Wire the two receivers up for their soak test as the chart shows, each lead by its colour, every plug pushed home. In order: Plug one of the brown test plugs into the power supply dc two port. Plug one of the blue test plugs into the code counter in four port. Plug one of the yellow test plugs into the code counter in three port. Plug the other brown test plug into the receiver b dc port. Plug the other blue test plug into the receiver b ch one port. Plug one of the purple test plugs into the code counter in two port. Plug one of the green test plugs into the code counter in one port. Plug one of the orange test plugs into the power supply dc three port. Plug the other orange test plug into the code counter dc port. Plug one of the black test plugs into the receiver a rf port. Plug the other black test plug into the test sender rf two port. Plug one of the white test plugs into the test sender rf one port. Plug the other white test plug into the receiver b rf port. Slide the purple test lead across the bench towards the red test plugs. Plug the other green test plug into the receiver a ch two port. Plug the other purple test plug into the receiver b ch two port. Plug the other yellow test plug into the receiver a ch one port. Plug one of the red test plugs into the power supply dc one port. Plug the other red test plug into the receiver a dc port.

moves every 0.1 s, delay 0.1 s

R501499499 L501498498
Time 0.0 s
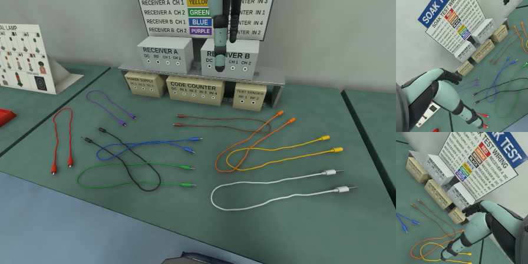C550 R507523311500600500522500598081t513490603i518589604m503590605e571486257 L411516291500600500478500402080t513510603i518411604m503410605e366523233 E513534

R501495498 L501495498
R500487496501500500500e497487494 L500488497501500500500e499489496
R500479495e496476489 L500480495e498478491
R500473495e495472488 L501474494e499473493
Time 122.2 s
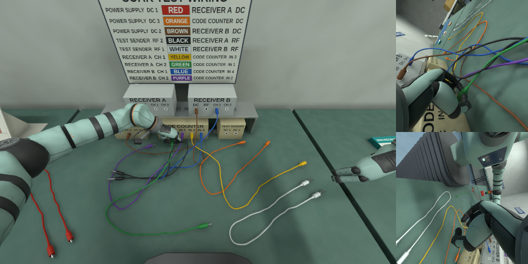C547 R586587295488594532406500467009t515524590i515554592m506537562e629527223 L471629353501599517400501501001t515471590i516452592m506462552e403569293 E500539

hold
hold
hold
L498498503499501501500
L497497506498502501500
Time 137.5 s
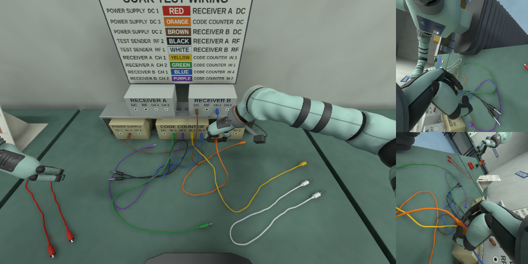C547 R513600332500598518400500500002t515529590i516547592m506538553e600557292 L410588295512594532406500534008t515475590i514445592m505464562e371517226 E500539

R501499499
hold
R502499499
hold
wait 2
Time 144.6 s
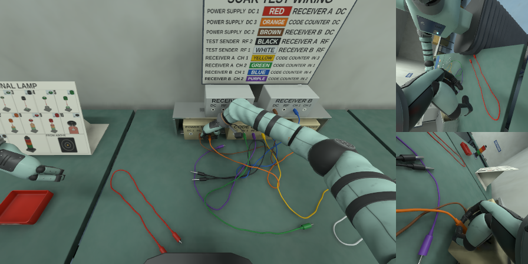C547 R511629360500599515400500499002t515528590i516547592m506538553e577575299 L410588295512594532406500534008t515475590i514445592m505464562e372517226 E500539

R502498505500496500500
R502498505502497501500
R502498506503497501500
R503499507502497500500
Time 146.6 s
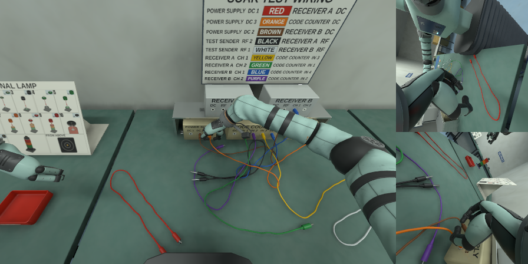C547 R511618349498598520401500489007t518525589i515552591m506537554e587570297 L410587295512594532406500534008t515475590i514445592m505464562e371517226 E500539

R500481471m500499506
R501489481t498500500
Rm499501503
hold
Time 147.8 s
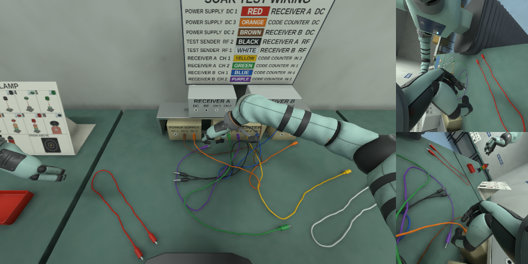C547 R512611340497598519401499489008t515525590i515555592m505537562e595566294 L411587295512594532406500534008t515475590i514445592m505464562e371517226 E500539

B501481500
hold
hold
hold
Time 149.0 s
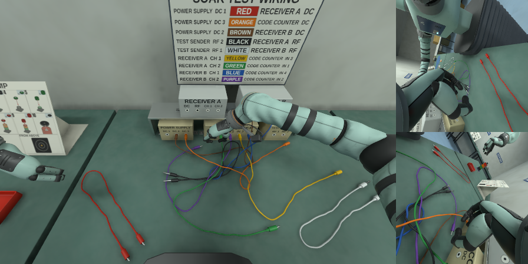C547 R514609339498598520400500491009t515524590i515555592m505537562e598564293 L410588295512594532406501534008t515475590i514445592m505464562e372517226 E500539

R547477495502508500500t500498500
R548477495502508500500
R547477495502509500500
R547479497502509500500
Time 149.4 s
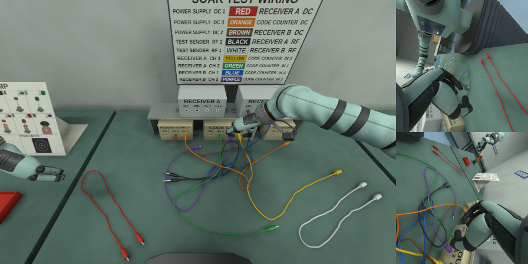C547 R536598337501597524400500505014t514520591i514558592m505537562e612557282 L410587295512594532406500534008t515475590i514445592m505464562e371517226 E500539

R548482500502508499500
R550487505502508499500
R550494510502508500500
R549501516502508499500
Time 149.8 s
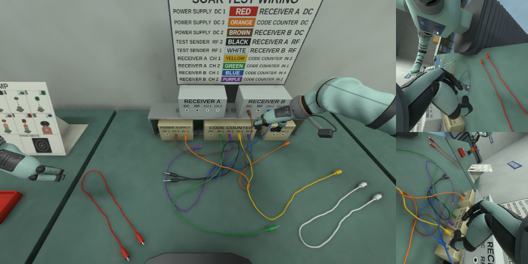C547 R558592339505596527402500518015t514520591i514558592m505537562e623549269 L410588295512594532406501534008t515475590i514445592m505464562e371517226 E500539

R546506520502509499500
R544509522502509499500
R544510522502509498500e500504500
R544512522503509498500e499505502
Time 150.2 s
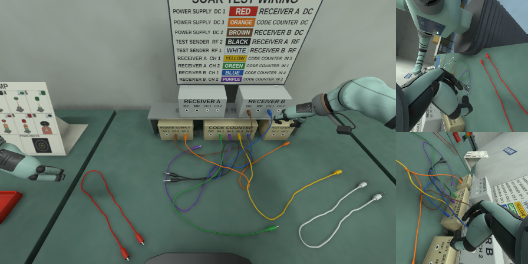C547 R576595347508596528404499529015t514520591i514558592m505537562e625550264 L410588295512594532406500534008t515475590i514445592m505464562e371517226 E500539

R542516521503508498500
R535526518502507499500
R526537514502506499500
R516543508
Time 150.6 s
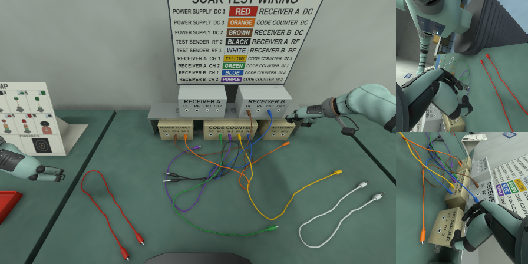C547 R596605358513595530409500541015t514520591i514558592m505537562e624555266 L410587295512594532406500534008t515475590i514445592m505464562e371517226 E500539

R506543502501502499500
R501534500
R499524499
R499513499
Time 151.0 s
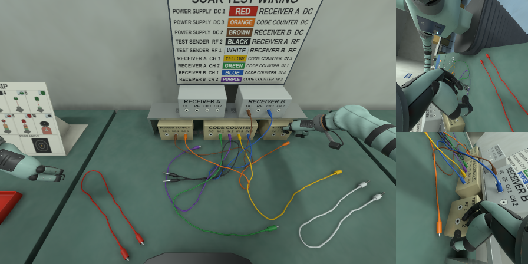C547 R599622359515594530410500544015t514520591i514558592m505537562e622565267 L410587295512594532406500534008t515475590i514445592m505464562e371517226 E500539

R499505499
hold
hold
hold
R500509499t500501500i500499500
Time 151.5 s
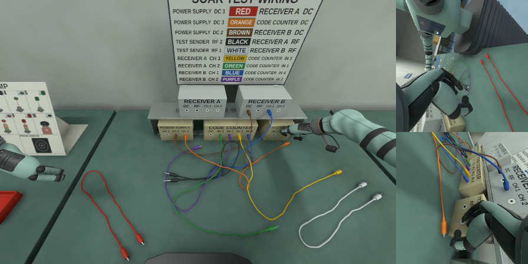C547 R599625359515594531410500544015t514520591i514558592m505537562e621567267 L410588295512594532406500534008t515475590i514445592m505464562e371517226 E500539

R500519498500501500500
R499520498e496509502
R500517498
R500513499
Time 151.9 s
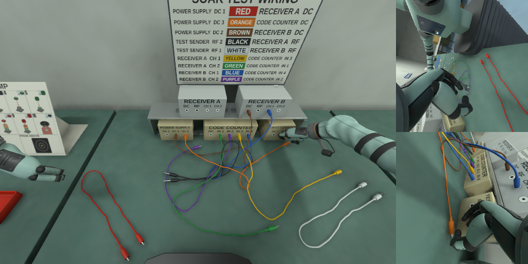C547 R599632359515594530410500544014t514521591i514558592m505537562e620570268 L410587295512594532406500534008t515475590i514445592m505464562e371517226 E500539

R500510499
R500507499
R499504499
R500502499
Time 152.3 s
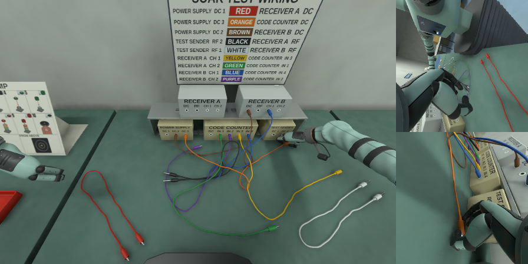C547 R599638359515594530410500545013t514521591i514558592m505537562e619573268 L410587295512594532406500534008t515475590i514445592m505464562e371517226 E500539

hold
hold
R503499499t500502500i500498501
R505497499t501504500i501496501
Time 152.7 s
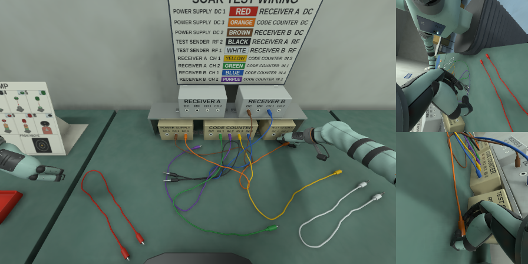C547 R599638359515594531410500545013t514521590i514557591m505537562e619574269 L410587295512594532406500534008t515475590i514445592m505464562e371517227 E500539

R505497498
R504498497t501504500i501495500
R503498498i500495500
Rt500502500i500495500
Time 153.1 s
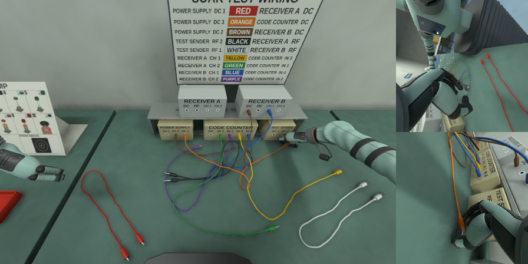C547 R600637358515594530410500545008t515525591i515554592m505537562e619573268 L410587295512594532406500534008t515475590i514445592m505464562e371517226 E500539

Rt500498499i500499499
R500498499t500501498i501497497m500500499
R500496499t500504497i501495496m500500497
R500493499t500506497
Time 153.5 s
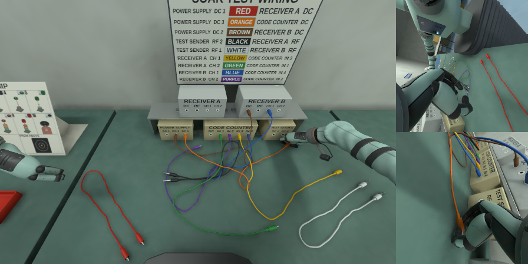C547 R601637358515594530410500545007t515525590i515551591m505537562e619573268 L410587295512594532406500534008t515475590i514445592m505464562e371517226 E500539

R500490499t500506498i500495499m500500497
R499489499m500500497
R499492499t501506498i501495499
Rt501507498i501495498m500500497
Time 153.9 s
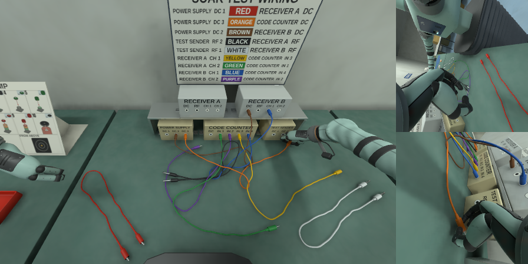C547 R601634358515594530410500545004t514526589i515549591m505537559e620571267 L410587295512594532406500534008t515475590i514445592m505464562e371517226 E500539

Ri501494498
Rm500500497
R500497498t501509496i501492497
R496489491t502516492i503487492m500501498
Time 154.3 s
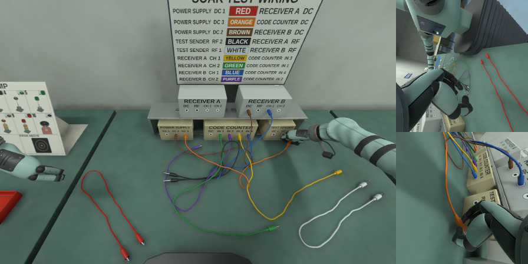C547 R601634358515594530410500545003t515527590i515548591m505537556e620571267 L410587295512594532406500534008t515475590i514445592m505464562e371517226 E500539

R492481483t503520488i504483488
R486474474500499500500i504483488m500501499
R479470467499498500500t503521487i504482488
R473472464498496501500m500500499
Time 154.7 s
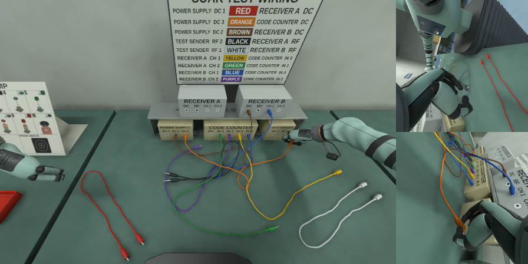C547 R597626351516594531410500544002t514528590i515548591m505538554e625564261 L410587295512594532406500534008t515475590i514445592m505464562e371517226 E500539

R468478464498494502500e508474486
R464483464497493502500t504520487
R462486464497493501500
R462487464497494501500
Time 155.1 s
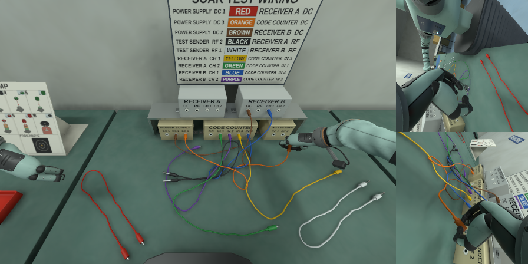C547 R583617336512595530407500538001t513529590i516548591m505538553e630552254 L410587295512594532406500534008t515475590i514445592m505464562e371517226 E500539

R462488464497494502500
R460488464497493502500
R459489466497493501500
R456490474497493501500
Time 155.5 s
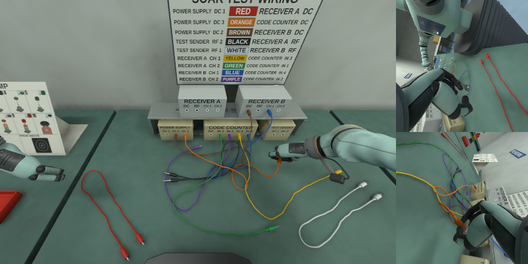C547 R566611321508596527404500529001t514529590i516548591m505538553e630547251 L410587295512594532406500534008t515475590i514445592m505464562e371517226 E500539

R452491484497493501500
R451495499498494501500
R452498513498494501500
R454500523497494501500
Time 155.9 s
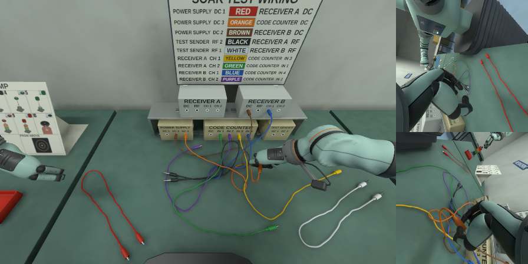C547 R548609314506597525402501520001t514529590i516548591m505538553e626554262 L410587295512594532406500534008t515475590i514445592m505464562e371517227 E500539

R457501528498494501500
R458501530498494501500
R459502531499494501500
R462506533499494501500
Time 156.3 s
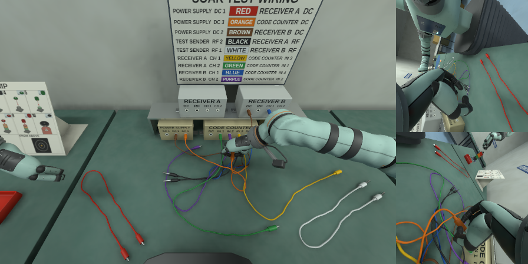C547 R525610326503598520401501510001t514529590i516548591m505538553e611563282 L410587295512594532406500534008t515475590i514445592m505464562e371517226 E500539

R467512534499494500500
R479523534499496500500
R492532532500498501500
R502531526
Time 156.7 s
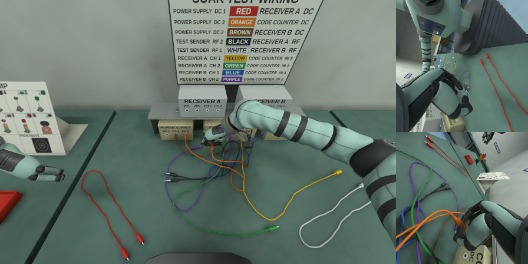C547 R511614339501598517400501502001t514529590i516548591m505538553e593570294 L410588295512594532406500534008t515475590i514445592m505464562e372517226 E500539

R507526520
R507516516
R506508512
R505503507501500500500
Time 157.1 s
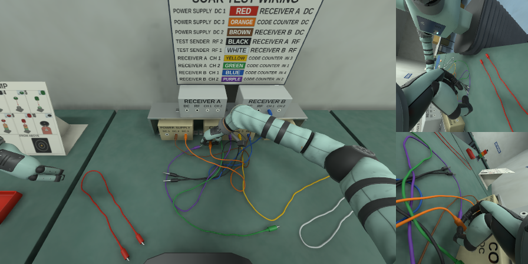C547 R511628351500599517400500500001t514529590i516548591m505538553e586576295 L410587295512594532406500534008t515475590i514445592m505464562e371517226 E500539

R503501503
hold
hold
hold
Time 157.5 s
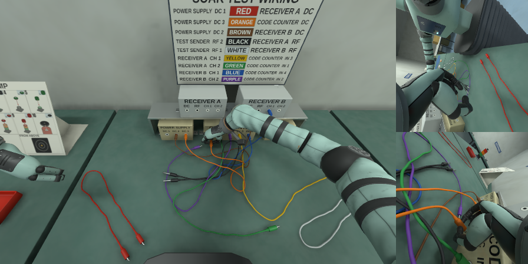C547 R512629353500598517400500500001t514529590i516548591m505538553e585577295 L410588295512594532406501534008t515475590i514445592m505464562e372517226 E500539

hold
hold
R502498499
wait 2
Rt505520487
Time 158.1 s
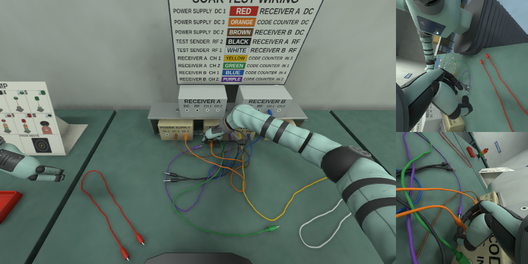C547 R513629353500598518400500500001t514529590i516548591m505538553e585577295 L410588295512594532406501534008t515475590i514445592m505464562e372517226 E500539

hold
R501499500
R501499506497499500500
R501498511495498500500
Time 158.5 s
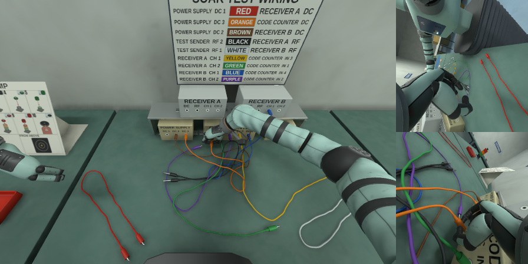C547 R513629354500599517400500500001t515529590i516548591m505538553e585577295 L410587295512594532406500534008t515475590i514445592m505464562e372517226 E500539

R500497511496498500500
R500498509
R501498506500499500500
R502498504
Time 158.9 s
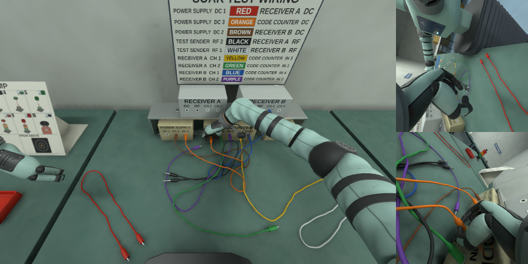C547 R513629358500599511400500497001t515529590i516548591m505538553e578576298 L410588295512594532406501534008t515475590i514445592m505464562e372517226 E500539

R501498503502502500500
R500498502503503500500
R501499502503503500500
R502499502503502500500
